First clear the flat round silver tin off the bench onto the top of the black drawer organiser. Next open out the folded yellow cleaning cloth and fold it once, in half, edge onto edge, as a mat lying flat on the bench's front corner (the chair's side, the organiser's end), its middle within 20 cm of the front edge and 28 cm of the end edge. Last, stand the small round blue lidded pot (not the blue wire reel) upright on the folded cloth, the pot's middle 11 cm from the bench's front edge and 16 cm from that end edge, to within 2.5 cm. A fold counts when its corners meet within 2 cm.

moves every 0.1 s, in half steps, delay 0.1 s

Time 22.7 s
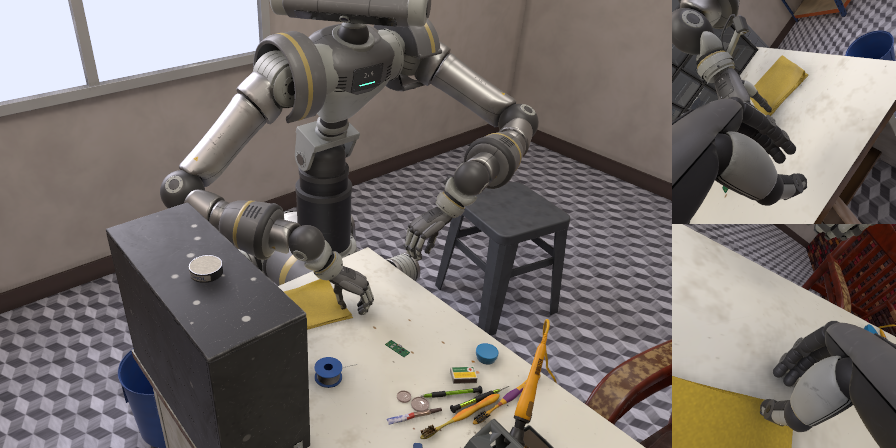C531 R510715514500600500600500506023t513521604i517557605m503557605r490557603l477559592e418660543 L549694537500600500596500529020t513477605i518444606m504445605r490444602l477442592e614646606

R506476498500494500500
R513452496499488498500
R528452490499486498500
R536470489500488500500
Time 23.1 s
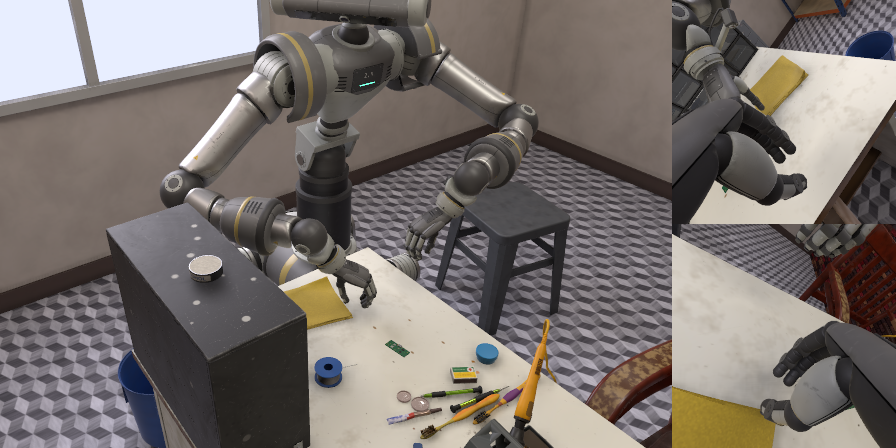C531 R512708513500600500599500512023t513522604i517557605m503557605r490557603l477559592e418659541 L549694537500600500596500529020t513477605i518444606m504445605r490444602l477442592e614646606

R527486492
hold
hold
hold
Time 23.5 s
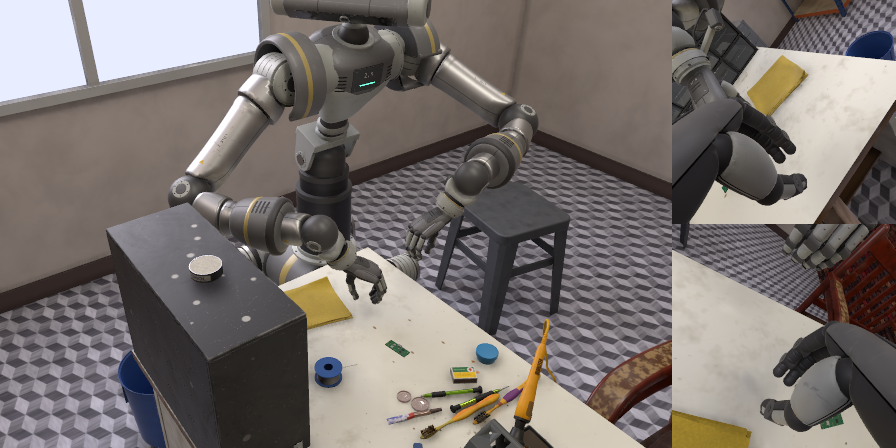C531 R517706512500600500599500515023t513522604i517557605m503557605r490557603l477559592e423661537 L549694537500600500596500529020t513477605i518444606m504445605r490444602l477442592e614646606

R490502501502510499500
R478504502502520499500
R466506506500526500500
R462508505500530500500
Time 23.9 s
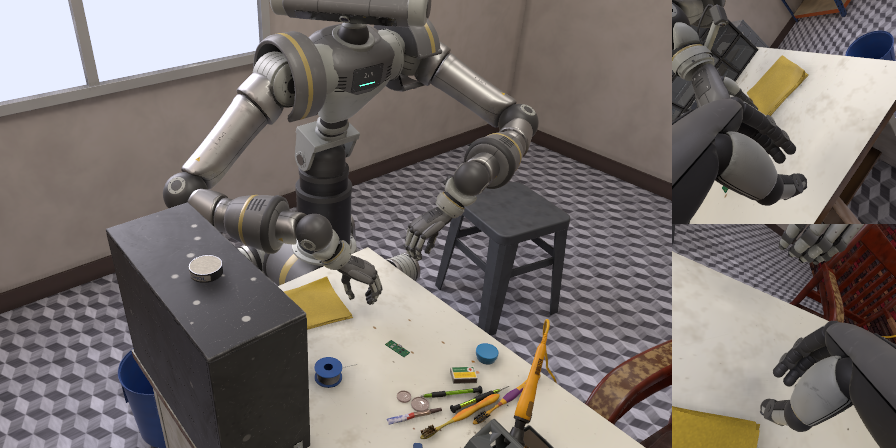C531 R513706512500600500600500506023t513522604i517557605m503557605r490557603l477559592e420659539 L549694537500600500596500529020t513477605i518444606m504445605r490444602l477442592e614646606

R460508505500534500500
R460506505500534500500e461486536
R460506507500534500500
R462510507500532500500
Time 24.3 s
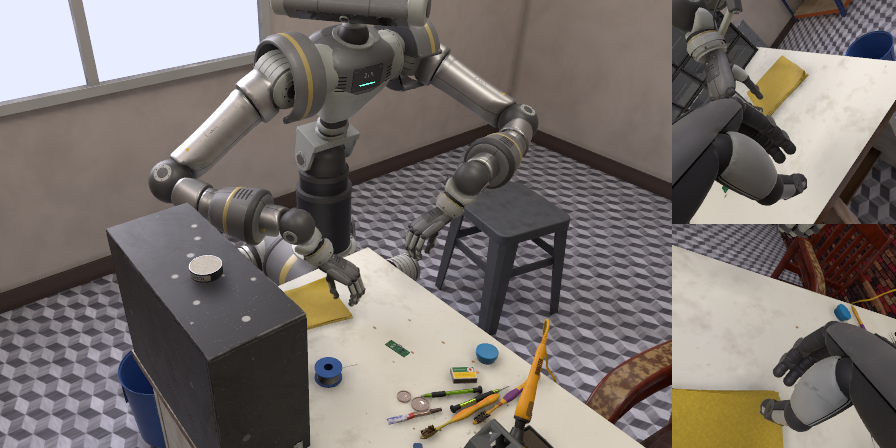C531 R505708514501600500598499482023t513522604i517557605m503557605r490557603l477559592e411655545 L549694537500600500596500529020t513477605i518444606m504445605r490444602l477442592e614646606

R466516504501524502500
R472522504501516502500
R482528503
R490528503
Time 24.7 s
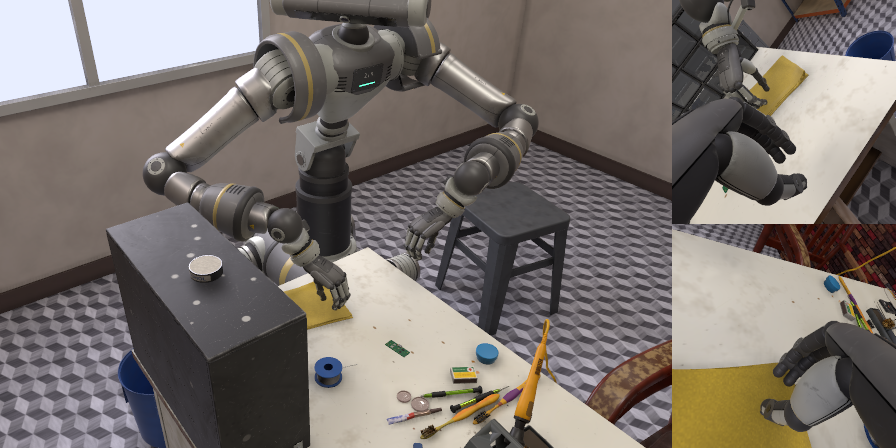C531 R498712515500600501594500466023t513522604i517557605m503557605r490557603l477559592e406655554 L549694537500600500596500529020t513477605i518444606m504445605r490444602l477442592e614646606

R496518501
R500506500
hold
hold
hold
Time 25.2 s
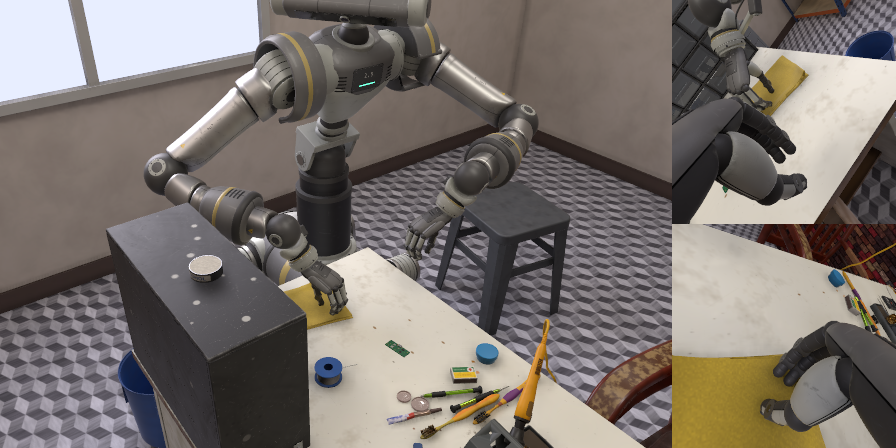C531 R497715515500600501594500466023t513522604i517557605m503557605r490557603l477559592e406656554 L549694537500600500596500529020t513477605i518444606m504445605r490444602l477442592e614646606

R500502500
R500504500
hold
R500504500
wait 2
Ri500500501
R508504500500494500500m501501500
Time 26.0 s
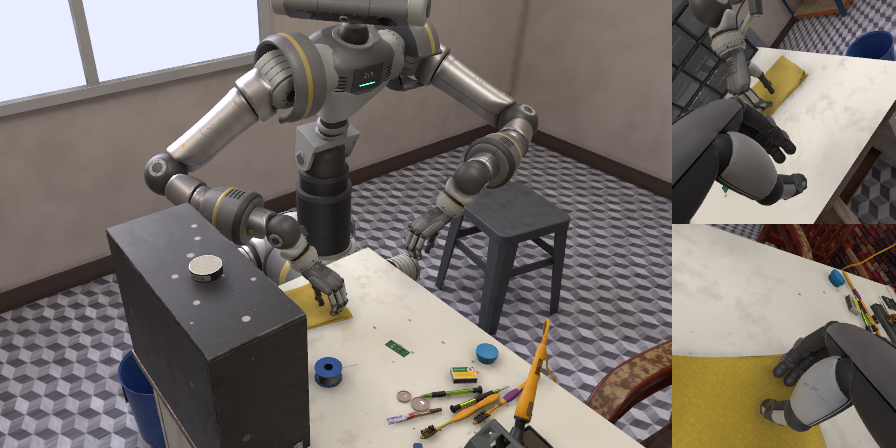C531 R498715515500600500594500466022t513522604i517557605m503556605r490557603l477559592e406656555 L549694537500600500596500529020t513477605i518444606m504445605r490444602l477442592e614646606

R518504499500486500500
R525504499500478500500t499500500i501502500
R527504500500474500500i501503501
R527506500500472500500i501504501m500501501
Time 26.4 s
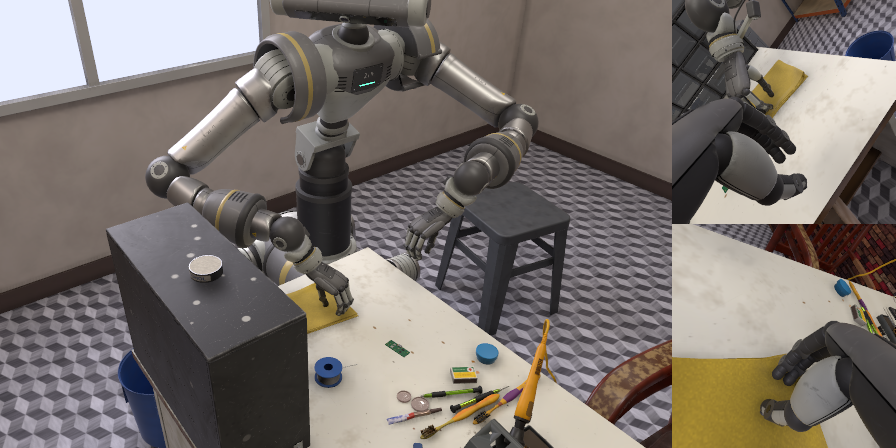C531 R501715515500600500597500475022t513521604i517554605m504557605r490557603l477559592e408656551 L549694537500600500596500529020t513477605i518444606m504445605r490444602l477442592e614646606

R527506500500470500500
R527506500501470502500i500504501m499501501
R527506500501472502500i500505501
R525506499500474500500
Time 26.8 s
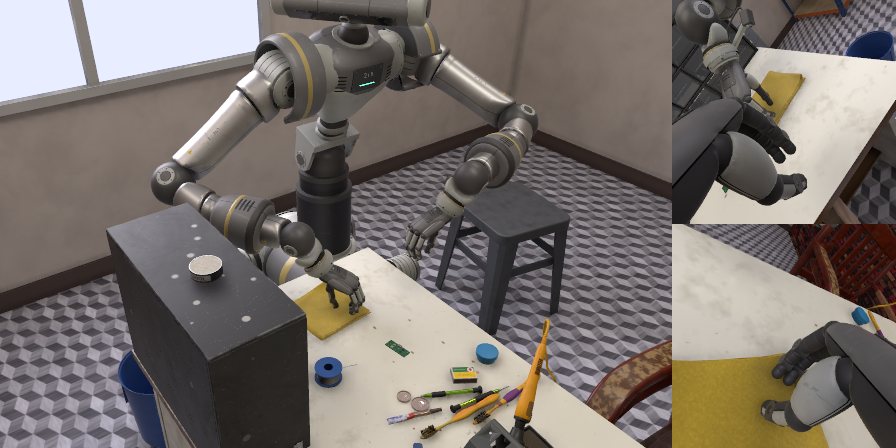C531 R507715514500600500600500495022t512521604i518555605m504557605r490557603l477559592e413657544 L549694537500600500596500529020t513477605i518444606m504445605r490444602l477442592e614646606

R521506500500478500500t501501500m500501500
Ri500505500
R504506501
R501506502500498500500
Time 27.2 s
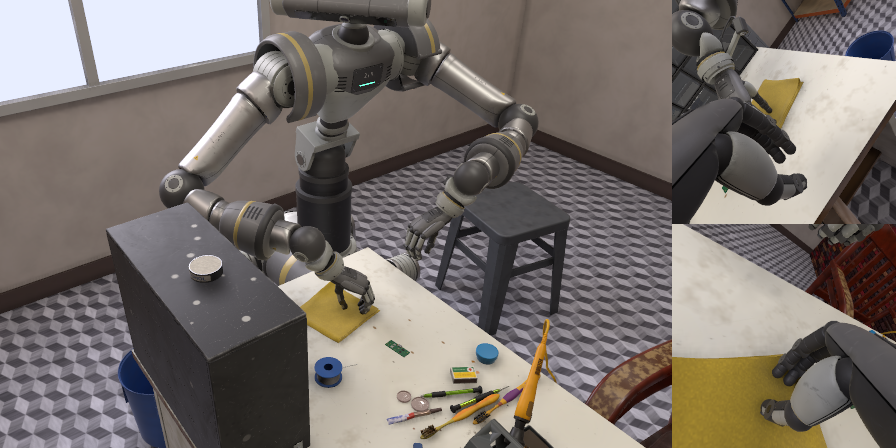C531 R511715514501600500600499510022t513522604i518556605m503557605r490557603l477559592e418659541 L549694537500600500596500529020t513477605i518444606m504445605r490444602l477442592e614646606

Rt500501501i500504501
hold
R500502500501500502500
R504482499
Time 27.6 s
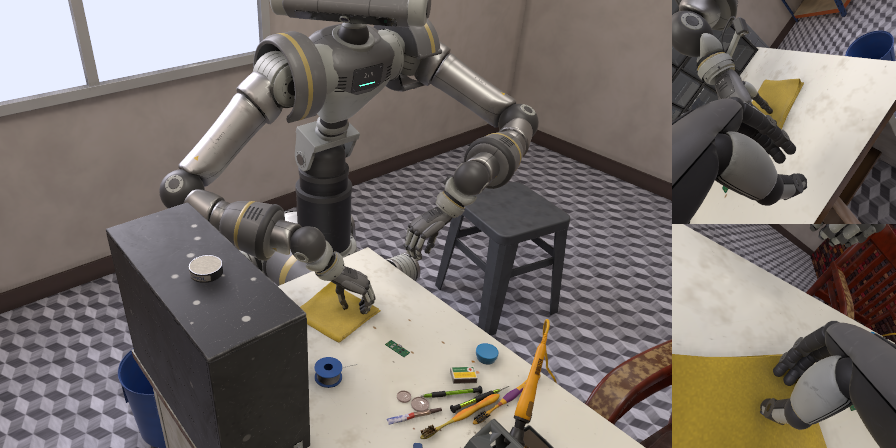C531 R511715514501600500599499510023t513522605i518558605m503558605r490557603l477559592e418659541 L549694537500600500596500529020t513477605i518444606m504445605r490444602l477442592e614646606

R510460497i500502501
R521456492t500499499i500499500m500499500
R528468488501500502500i500497499
R522484489i500497499
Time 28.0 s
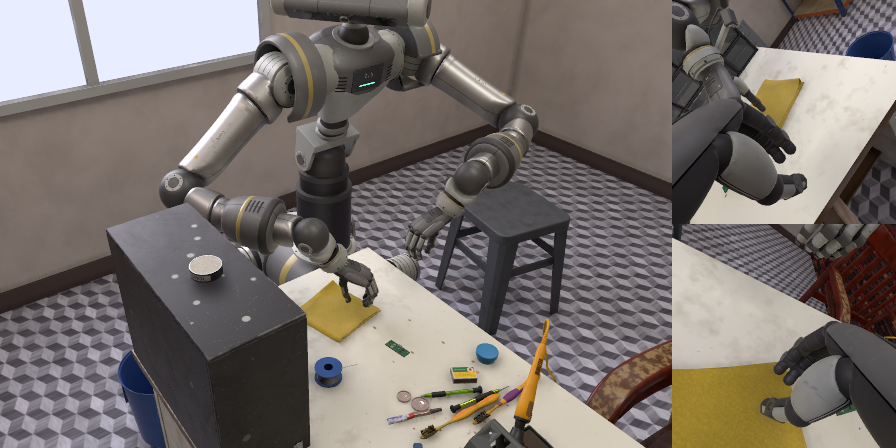C531 R513709514500600500599500510024t513523605i518560606m503557605r490557603l477559592e419658539 L549694537500600500596500529020t513477605i518444606m504445605r490444602l477442592e614646606

hold
hold
R498500501
R500504500
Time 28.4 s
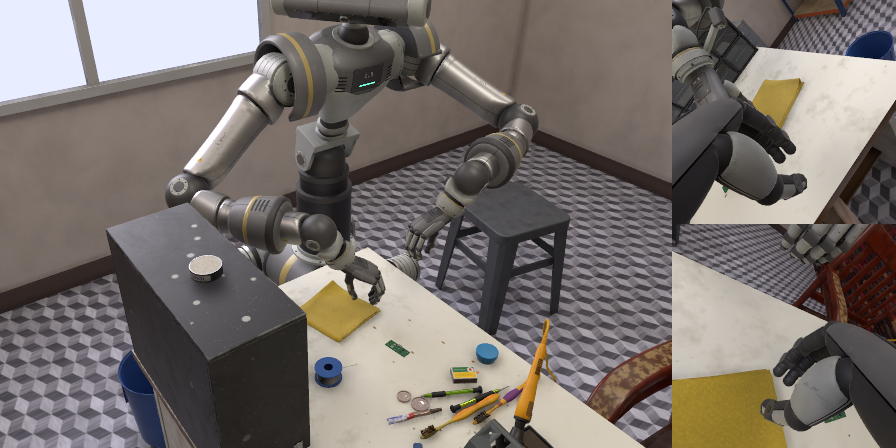C531 R516706512499600500599501510023t513522604i518557605m503557605r490557603l477559592e422659537 L549694537500600500596500529020t513477605i518444606m504445605r490444602l477442592e614646606

R506520498499502498500
R510538497498504499500
R508540498
R502532501500502500500
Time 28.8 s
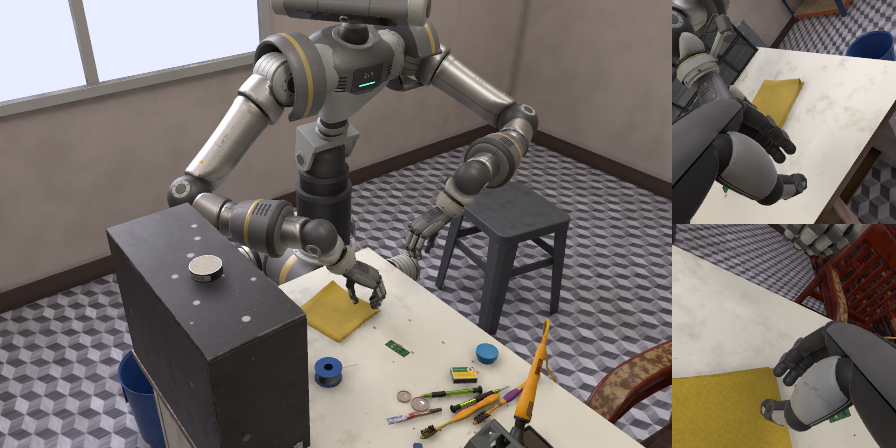C531 R517712512500600500600500509023t513522604i518557605m503557605r490557603l477559592e423662539 L549694537500600500596500529020t513477605i518444606m504445605r490444602l477442592e614646606

R501516502
R500506500
hold
hold
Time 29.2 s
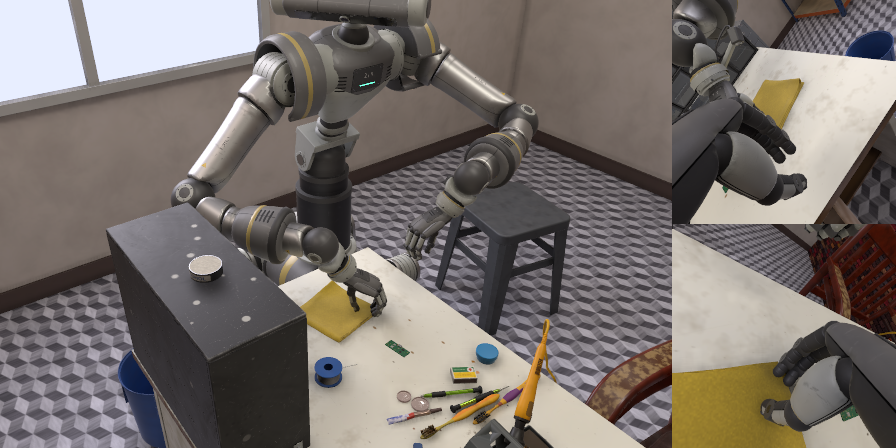C531 R517715512500600500600500508022t513522604i518557605m503556605r490557603l477559592e424663539 L549694537500600500596500529020t513477605i518444606m504445605r490444602l477442592e614646606

hold
Rm500501500
R500504500
hold
hold
Ri500500501
R500504500
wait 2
Rt500501500i500497500m500499500r500497500l500498500
Rt500504500i500494500m500496500r500494500l500495500
R498506501l500495500
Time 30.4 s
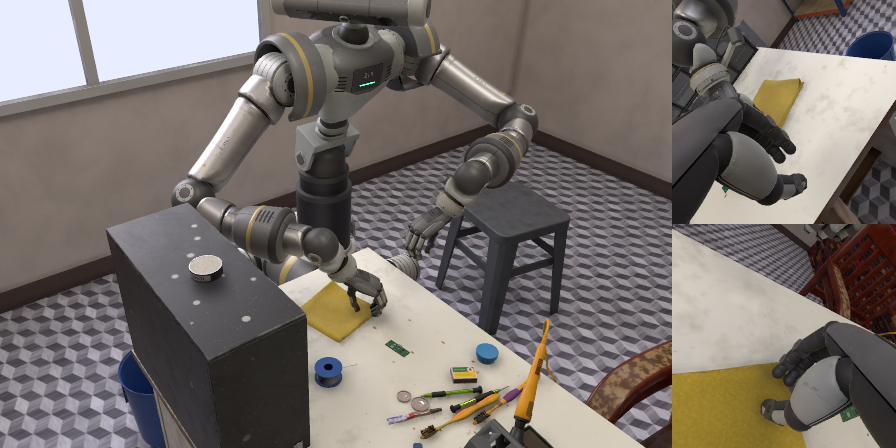C531 R518715512500600500600500508021t513522604i518555606m503556605r490555603l477558592e424663539 L549694537500600500596500529020t513477605i518444606m504445605r490444602l477442592e614646606

Rt500504500i500493499m500496500r500494500l500495500
Rt500504500i500493499m500496500r500494500l500494500
Rt500504500i500494500m500496500r500494500l500494500
Rt500504500i500496500m500496500r500494499l500494500
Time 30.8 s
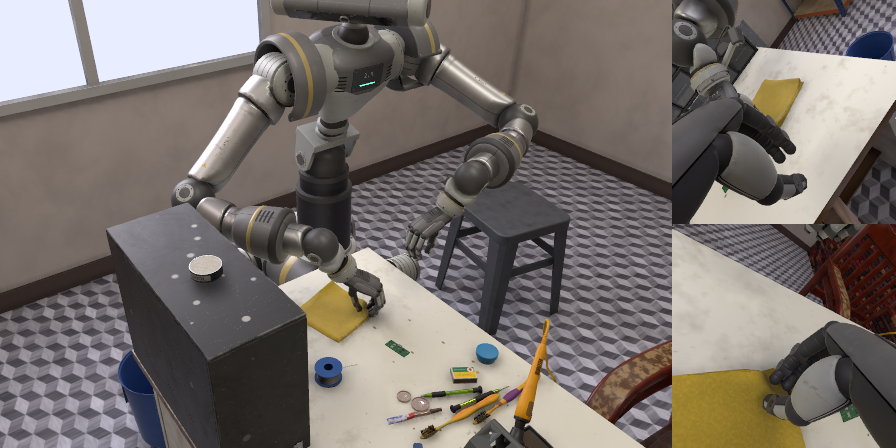C531 R517715512500600500600500508009t513527604i518547605m503550605r490548603l476551592e424663539 L549694537500600500596500529020t513477605i518444606m504445605r490444602l477442592e614646606

Rt500504500i500495500m500496500r500494499l501494500
R498504499t500505500i500495499m500496500r500494500l501494500
Rt500505500i500494499m500496501r500495500l500494500
Rt500506500m500496501
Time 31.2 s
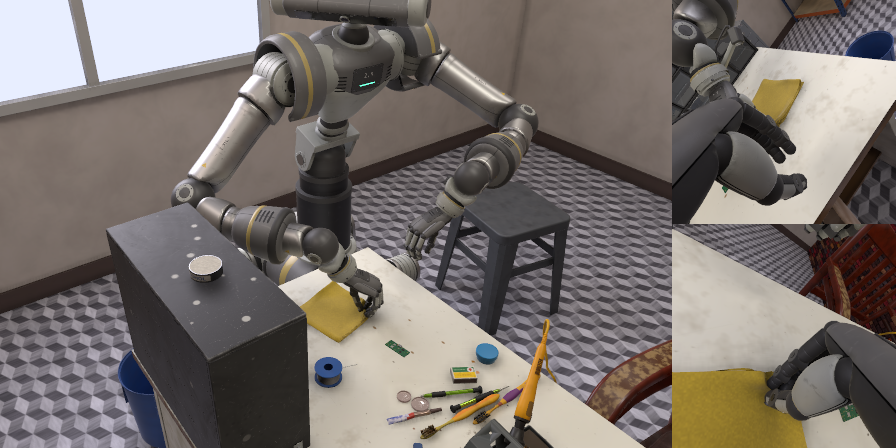C531 R517715512500600500600500508001t513531605i518542605m503545605r489540602l477543592e424663539 L549694537500600500596500529020t513477605i518444606m504445605r490444602l477442592e614646606

R500506500t500507500m500495500
Rt500505500m500494500
R498504501t500508498i499497499m500498499
Rt501513495i499495498m500497498
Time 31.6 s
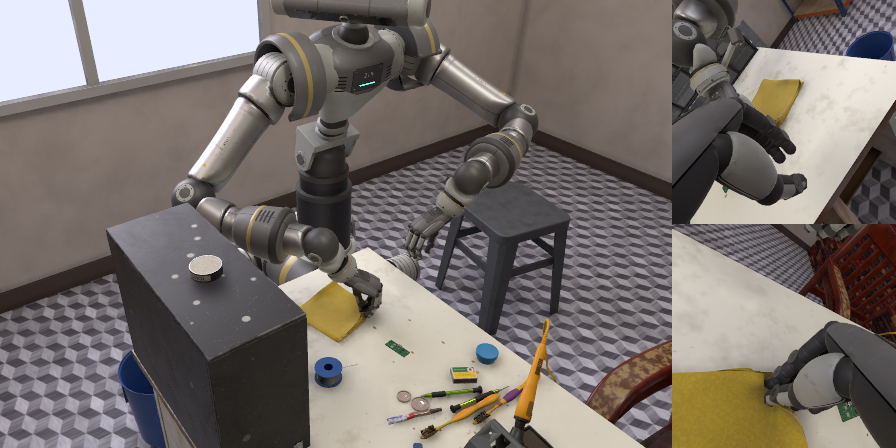C531 R518715512500600500600500508000t513531606i518542605m503541606r490538602l476540592e424663539 L549694537500600500596500529020t513477605i518444606m504445605r490444602l477442592e614646606

R498506501t501513496i499494498
hold
hold
R496492499t501511497 L483504486500504500500
R489478499t501510497i500495498 L467508472500508500500
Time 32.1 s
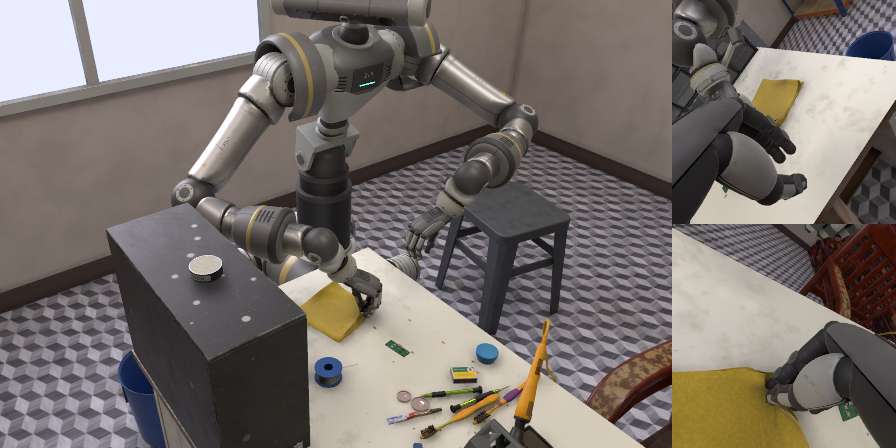C531 R517715512500600500600500508000t512533606i518542605m503541605r490538602l476540592e424663539 L549694537500600500596500529020t513477605i518444606m504445605r490444602l477442592e614646606

R485468498m500499500 L456508465500508500500
R481462499500502500500t501506498i500497499 L459508466500508500500
R479462498500504500500 L459508468500508500500
R472468498500506500500 L459508466500508500500
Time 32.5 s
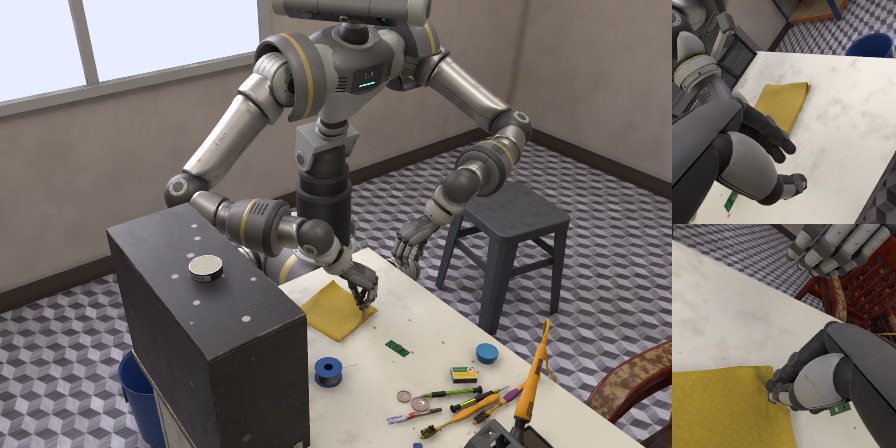C531 R514708512500600500600500507000t511535605i518540605m503541605r490538602l476540592e420659538 L541695530500600500597500523020t513477605i518444606m504445605r490444602l477442592e607648598

R468474497500508500500 L459508466498508501500
R462480497502508499500t501502499i499501500m501501500r500504500l501503500 L459510468498508501500e462498461
R459486495502508499500 L459510468500508500500
R457494496500506500500l500503500 L461512466500508500500
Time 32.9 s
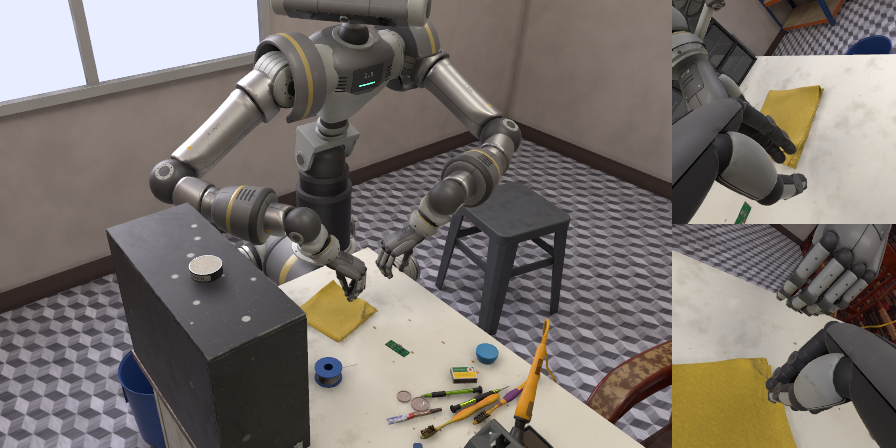C531 R508703511500600500600500502000t511535605i518541605m503541605r490539602l477541592e413650538 L532697523500600500598500517020t513477605i518444606m504445605r490444602l477442592e599648589

R458502498500506500500t501504499i500500501 L461516467500508500500
R460506497500506500500 L463518471500508500500
R463508496500506500500i500499500 L466524475500506500500
R468508497500506500500t501505499 L474526481500506500500
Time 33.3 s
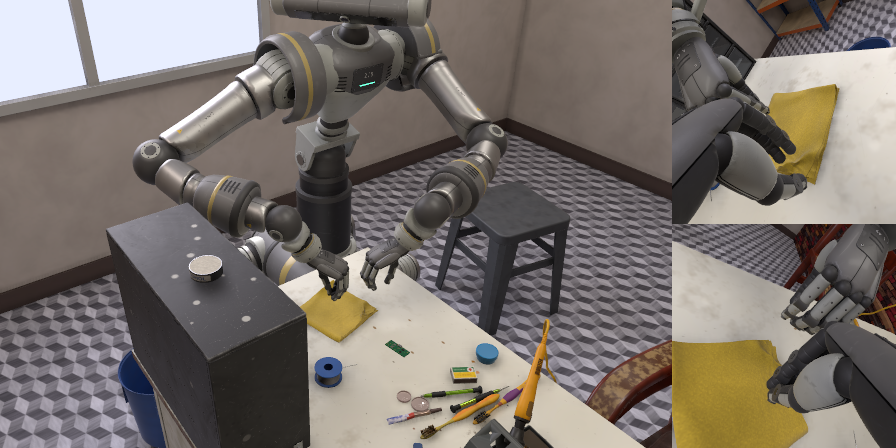C531 R499702510500600500600500497000t511535605i518542605m504542605r490542602l477544592e406639540 L524700516500600500599500511020t513477605i518444606m504445605r490444602l477442592e588649582

R480506497 L486518489
Rt501504499 L495506497
Rt501503499
hold
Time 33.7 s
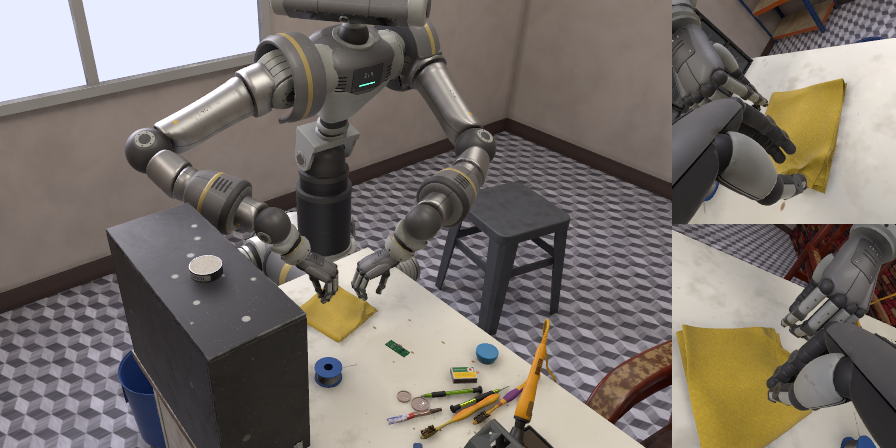C531 R494703510500600500600500495000t512535605i518543606m504542606r490542602l477544592e404635540 L520704514500600500600500509020t513477605i518444606m504445605r490444602l477442592e582651579

hold
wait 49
R518504503501496502500 L525496516
R537506504501492502500t501500500i500501500m500502500r500503500l500503500 L553492532
R552506506500490500500t501493500i500508500m499509500r500509500l499508500 L570490540e566494541
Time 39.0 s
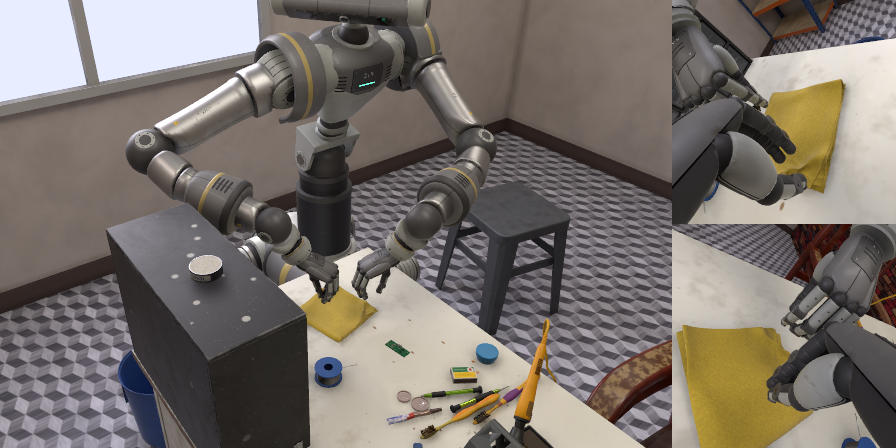C531 R496704510499600500600501497000t512535605i518543606m504542606r490542602l477544592e407640539 L524703516500600500600500509020t513477605i518444606m504445605r490444602l477442592e588651583

R556506507500488500500t501488500i500514501m500512501r500510500l501510500 L566490541e565492544
R556508507500488500500t501488500i500512500m500512500r500512500l500510500 L559490539e556494542
R554514507500488500500l500507500 L554492534e545496539
R546528507500492500500l500505500 L545492526
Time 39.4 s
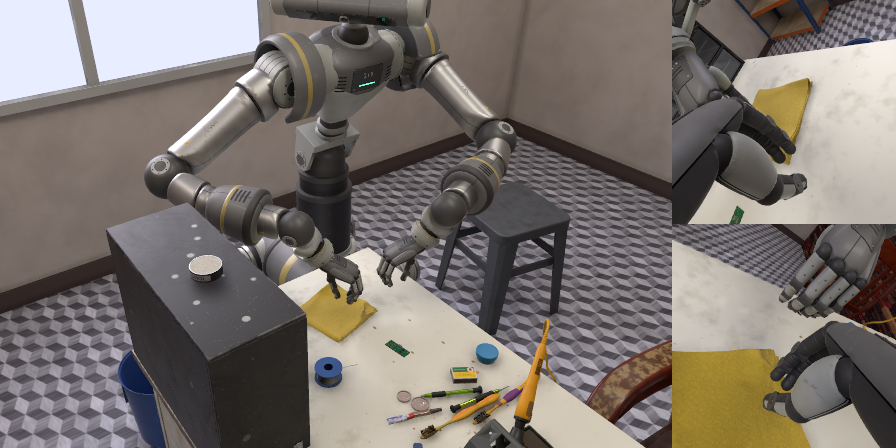C531 R507705511499600500600501504016t513525605i518554606m504553606r489553602l477554592e413650538 L536702524500600500600500509020t513477605i518444606m504445605r490444602l477442592e598650589

R535540505500494500500 L533494522
R520540503 L518498511
R508534500
R502520499 L500500500
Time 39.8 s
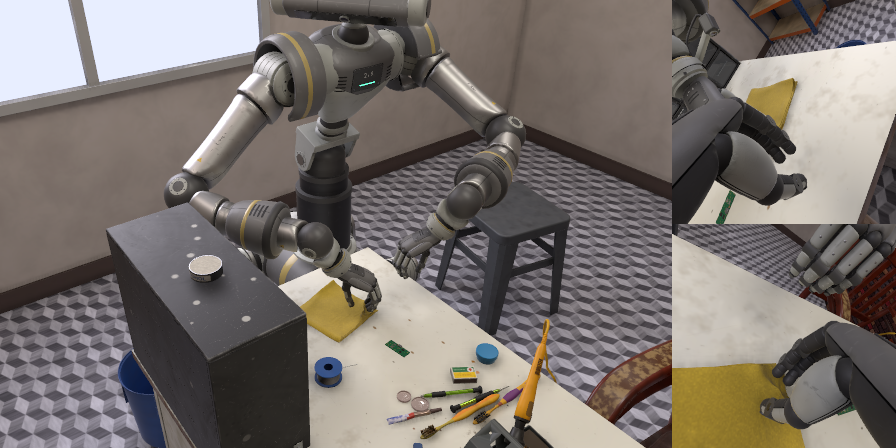C531 R515713512499600501600501509022t513522605i518556606m504557605r489557602l477559592e422661539 L543700528500600500600500509020t513477605i518444606m504445605r490444602l477442592e604649595

hold
hold
hold
Ri500502499
R500504500
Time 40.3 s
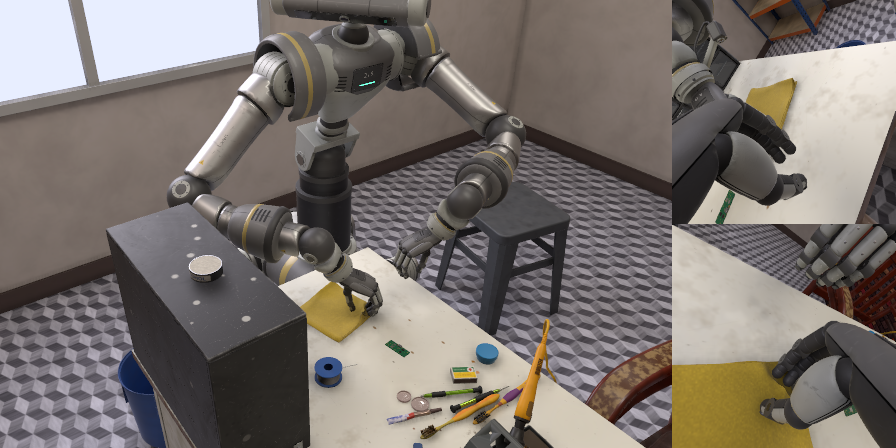C531 R515715512500600500600500509022t513522605i518556605m504556605r489557602l477559592e422661539 L543700528500600500600500509020t513477605i518444606m504445605r490444602l477442592e604649595

Ri500502500m500502500
hold
R498504501t500500499
Rm499502501
hold
Rt499500500i500502501
Rt500501500m500502501r500499500l500499500
Rt500508498i500498499m500499500r500496500l500496500
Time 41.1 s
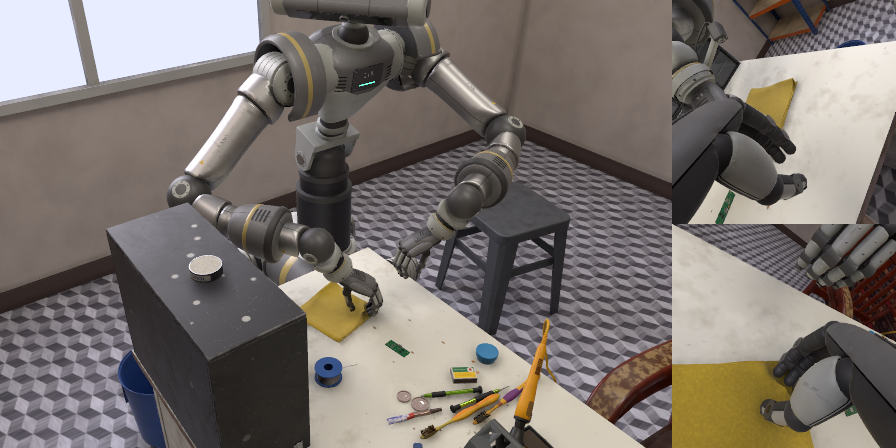C531 R515715512500600500600500509023t513521604i518557605m503557605r489557602l477559592e422661539 L543700528500600500600500509020t513477605i518444606m504445605r490444602l477442592e604649595

Rt501513497i500495499m501497500r500495500l500495500
Rt501510498
Rt501504499
Rt500501500m500499500r500498500l500498500
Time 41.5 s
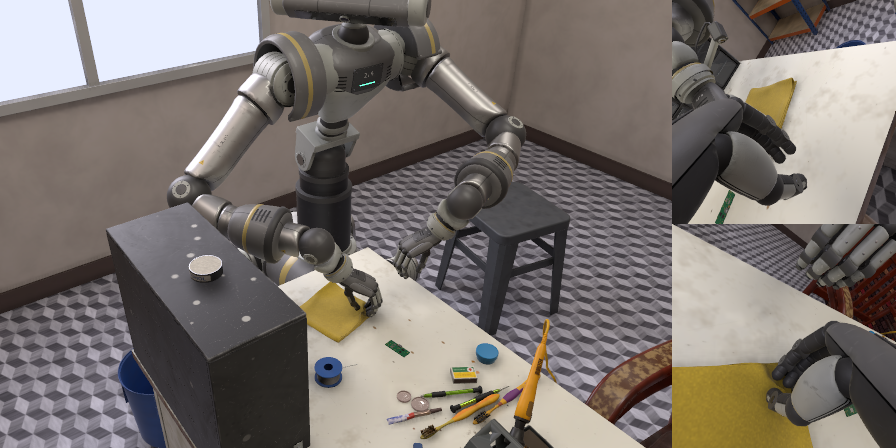C531 R515715512500600500600500509008t513532602i518552604m504554604r489552602l477554592e422661539 L543700528500600500600500509020t513477605i518444606m504445605r490444602l477442592e604649595

R500500500500500500500t499493503i500502501m500501501r500499500l500498500
Rt499496503i500499501m500497501r500496500l500495500
Rt499499502i500498501r500495500l500494500
Rt500504500i500497500m500496500r500495500l500494500
Rt500505500i500496500m500496500r500495500l501494500
Rt500505500i500496500m500496500r500495500l501494500
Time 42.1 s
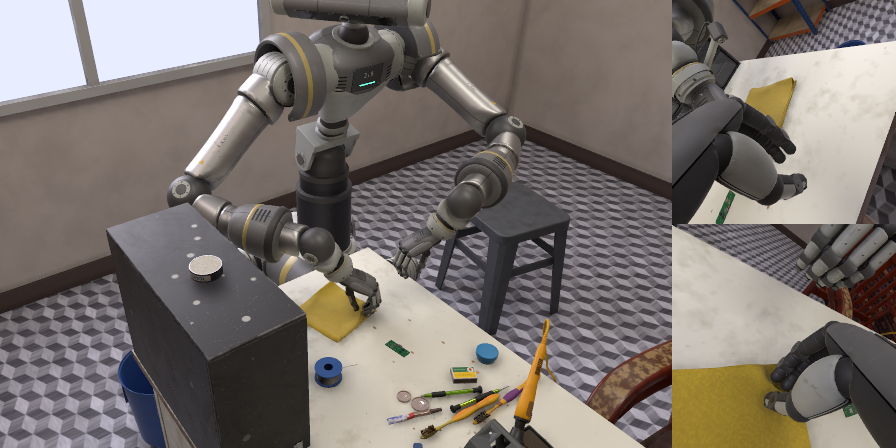C531 R515715513500600500600500509008t513530605i518550605m504550605r489547602l476547592e422661539 L543700528500600500600500509020t513477605i518444606m504445605r490444602l477442592e604649595

Rt500505500i500496500m500496500r500495500l500494499
Rt500505500i500495500m500496500r500495500
Rt500506499i500495500m500496500r500496500
Rt500507499i500494499m500495500
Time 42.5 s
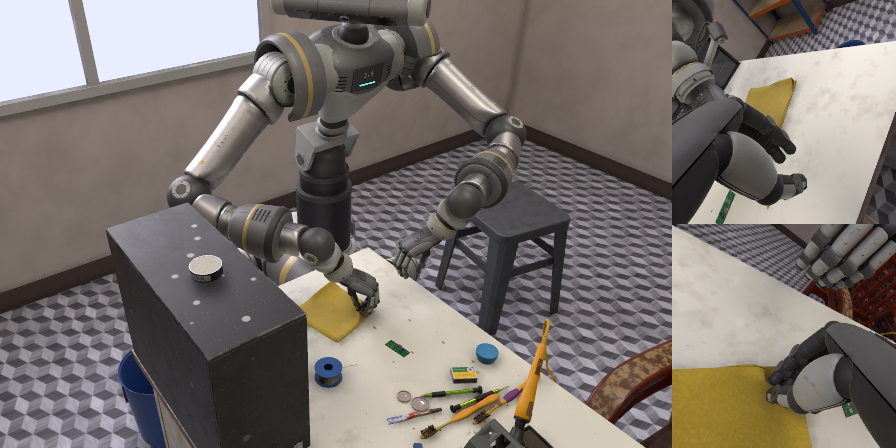C531 R515715513500600500600500509000t513534605i518547606m504546605r489541602l476540591e422661539 L543700528500600500600500509020t513477605i518444606m504445605r490444602l477442592e604649595

Rt500505499i500493498m500495500
Rt500504499i500493498m500494500
Rt501509498i499496499m500498499
Rt501514496i499494498m500498498
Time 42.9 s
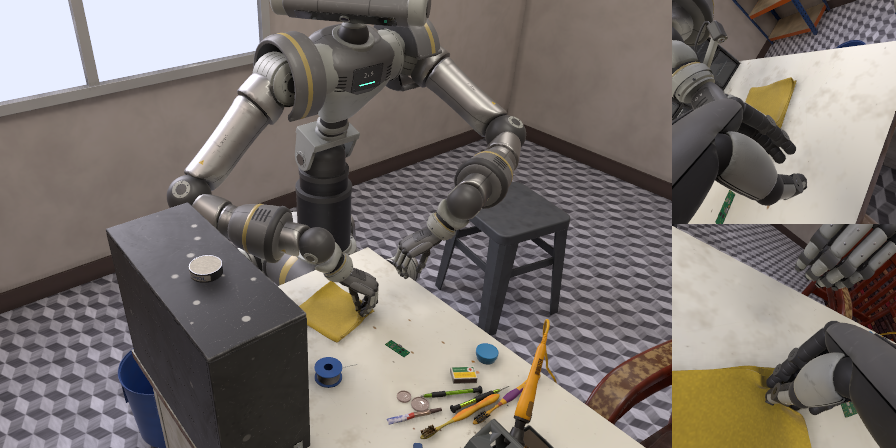C531 R515714513500600500600500509000t512532606i518543606m504542606r489539602l476540591e422661539 L543700528500600500600500509020t513477605i518444606m504445605r490444602l477442592e604649595

Rt501515496
Rt501515496i499493498m500496499
Rm500496499
Rt501514496
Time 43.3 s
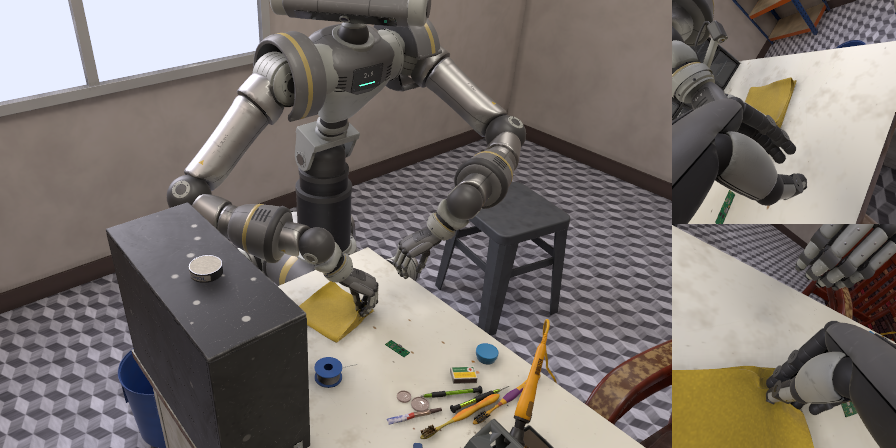C531 R515715513500600500600500509000t512534606i518542605m503543606r489539602l476540591e422661539 L543700528500600500600500509020t513477605i518444606m504445605r490444602l477442592e604649595

Rm500496498
hold
hold
R491484498 L480500487
R483464499t501512497i500497499 L458498477
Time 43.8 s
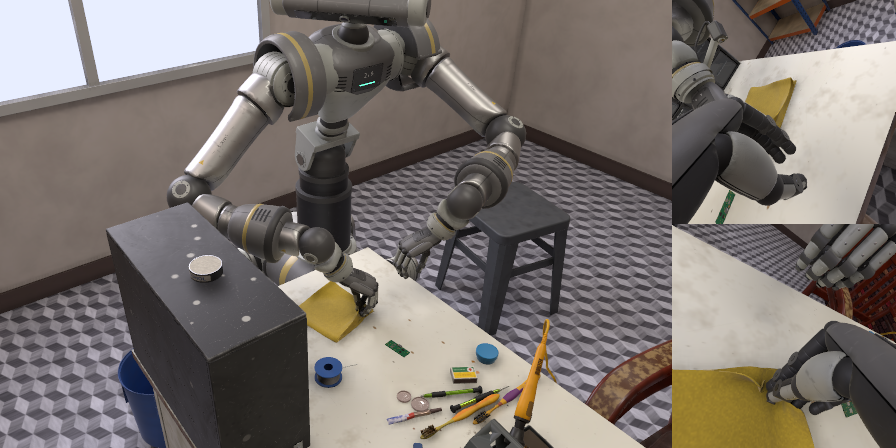C531 R515714513500600500600500509000t512534606i517540605m503543606r489539602l476540591e422661539 L543700528500600500600500509020t513477605i518444606m504445605r490445602l477442592e604649595

R474452497500504500500m501496499 L446498472
R468452497500508500500t502511497i500497499 L450498471
R457460496500510500500 L450500473
R449470496500510500500t501510497 L448502471
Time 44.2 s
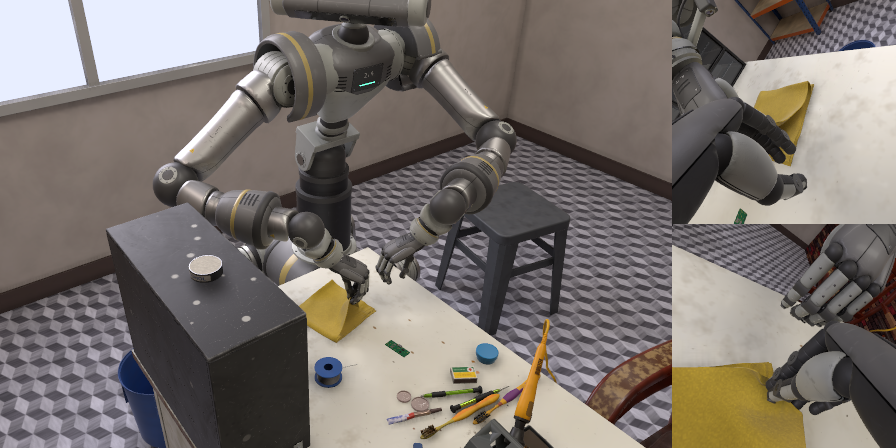C531 R508704512500600500600500504000t512535606i518541605m503543607r489539602l476540591e413650538 L531700521500600500600500509020t513477605i518444606m504445605r490445602l477442592e594650586

R443484496500510500500i499497499 L449506473
R442498494500510500500 L452508472e458496469
R444508495500510500500 L458518477
R453510495500508500500e479436500 L467524480
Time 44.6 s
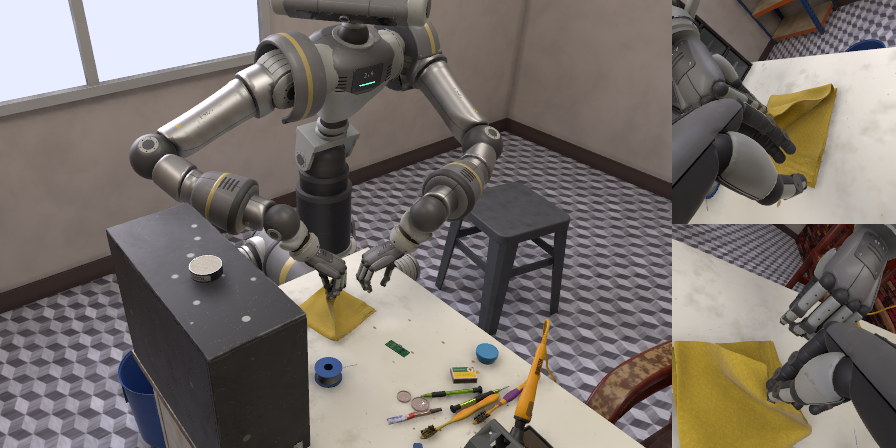C531 R497702511500600500600500497000t512535606i518541605m503543607r489539602l476540591e406637538 L522701516500600500600500509020t513477605i518444606m504445605r490444602l477442592e587650581

R474508497e490468501 L480518489
R491504498
Rt501509498
hold
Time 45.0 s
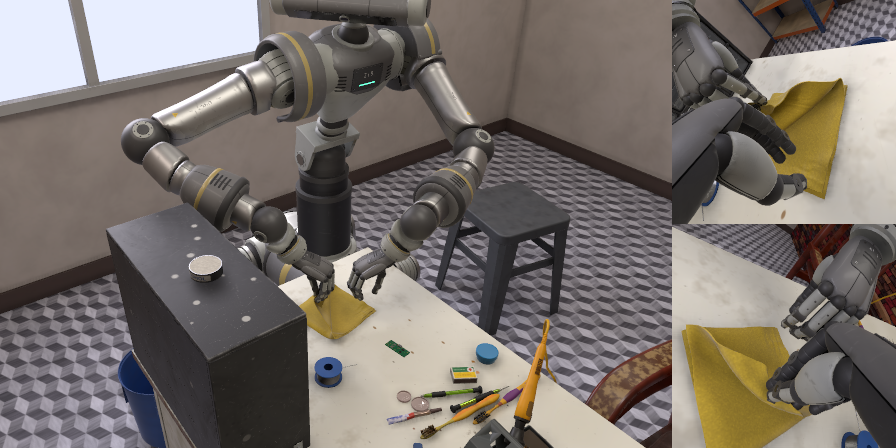C531 R492703510500600500600500495000t512535606i518541605m503543607r489539602l476540591e404628538 L518704514500600500600500509020t513477605i518444606m504445605r490445602l477442592e581650579

hold
L493516496
L483534492
L483540492
